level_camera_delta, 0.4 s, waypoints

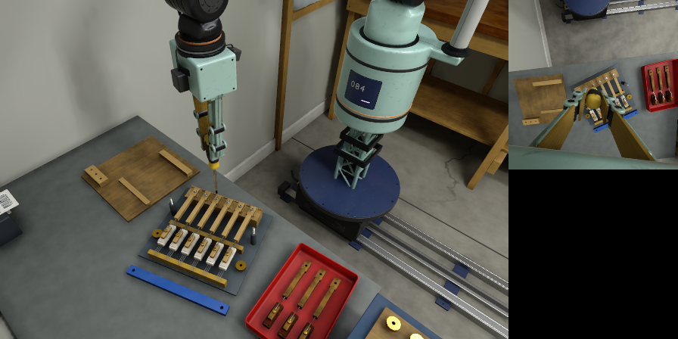R -93 541 605, 0 100 -1, 55 -1 -84, 31. Base. Camera 785, 1 72 70, 100 -1 0

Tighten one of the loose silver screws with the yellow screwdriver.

R500514498501500501491 B500500500
